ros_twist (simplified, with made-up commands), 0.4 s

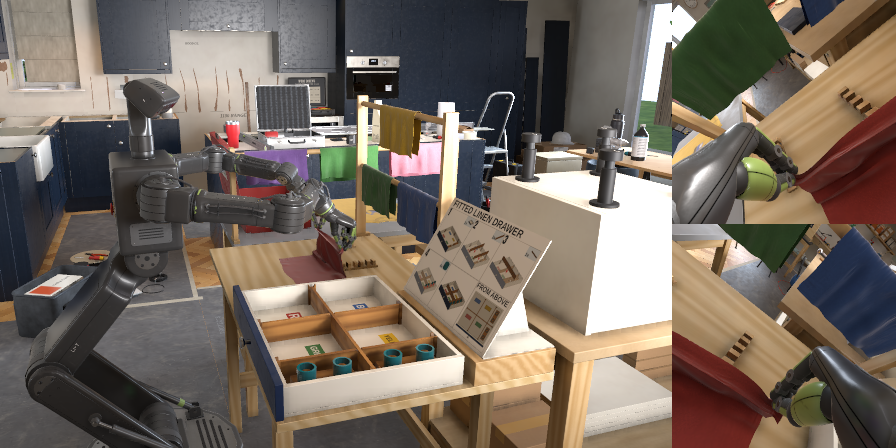R 607 -58 118, 3 0 -100, 100 -6 3, 0, tips 15 41 125, 24 48 125, 7 51 125, -10 43 56, -22 42 51. L 618 198 118, 3 0 -100, -100 7 -3, 0, tips 14 -41 125, 24 -50 126, 7 -50 126, -10 -43 56, -22 -42 51. Base. Camera -87 -1713 717, 36 89 -28, 93 -37 0

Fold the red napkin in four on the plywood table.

right_twist: {linear: {x: -0.056, y: 0.003, z: -0.026}, angular: {x: 0.00, y: -0.14, z: 0.00}}
right_gripper: {position: 0.000}
right_thumb: {thumb_x: 0.000, thumb_y: 0.000, thumb_z: 0.000}
right_index: {index_x: 0.000, index_y: 0.000, index_z: 0.000}
right_middle: {middle_x: 0.000, middle_y: 0.000, middle_z: 0.000}
right_ring: {ring_x: 0.000, ring_y: 0.000, ring_z: 0.000}
right_little: {little_x: 0.000, little_y: 0.000, little_z: 0.000}
left_twist: {linear: {x: -0.059, y: 0.003, z: -0.027}, angular: {x: 0.01, y: -0.14, z: 0.00}}
left_gripper: {position: 0.000}
left_thumb: {thumb_x: 0.000, thumb_y: 0.000, thumb_z: 0.000}
left_index: {index_x: 0.000, index_y: 0.000, index_z: 0.000}
left_middle: {middle_x: 0.000, middle_y: 0.000, middle_z: 0.000}
left_ring: {ring_x: 0.000, ring_y: 0.000, ring_z: 0.000}
left_little: {little_x: 0.000, little_y: 0.000, little_z: 0.000}
cmd_vel: {linear: {x: 0.000, y: 0.000}, angular: {z: 0.000}}
